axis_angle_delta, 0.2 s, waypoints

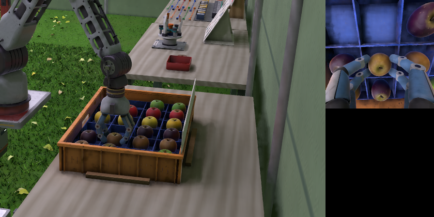R 749 -198 71, 1 0 -100, 100 -1 1, 43, tips 19 -29 146, 18 30 146, -18 29 146, -18 -30 146. Base. Camera 1075 -1788 797, -10 93 -35, 99 13 6

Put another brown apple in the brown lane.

position: 0.1 -0.2 1.7; gripper: 5.4; thumb: 0.0 -0.7 0.0; index: 0.0 0.7 0.0; middle: 0.0 0.8 0.0; ring: 0.0 -0.7 0.0
